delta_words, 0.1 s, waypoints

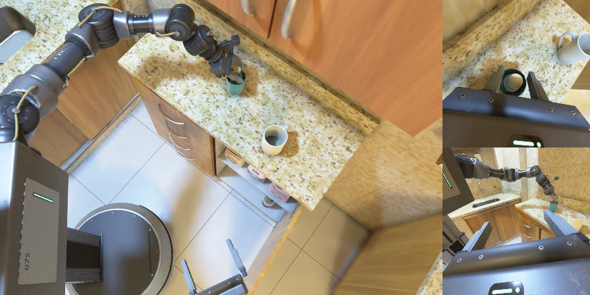R -34 922 37, -40 8 91, 91 -10 40, 110. L 66 1086 642, 64 76 -8, -13 0 -99, 49. Camera 1999, 0 95 32, 100 0 0

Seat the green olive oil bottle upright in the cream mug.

R right 0 L right 0 tipaway 0 open 6
